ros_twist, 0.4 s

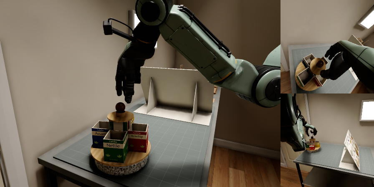R 542 474 237, 4 9 -100, 91 -41 0, 56, tips 19 18 148, 31 93 150, 8 94 150, -13 48 79. Base. Camera 123 780 375, 73 -64 -26, -66 -75 0

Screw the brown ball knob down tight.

twist: {linear: {x: -0.049, y: -0.052, z: 0.046}, angular: {x: 0.35, y: -0.11, z: 0.59}}
gripper: {position: 0.060}
thumb: {thumb_x: 0.000, thumb_y: 0.000, thumb_z: 0.000}
index: {index_x: 0.000, index_y: 0.000, index_z: 0.000}
middle: {middle_x: 0.000, middle_y: 0.000, middle_z: 0.000}
ring: {ring_x: 0.000, ring_y: 0.000, ring_z: 0.000}
cmd_vel: {linear: {x: 0.000, y: 0.000}, angular: {z: 0.000}}
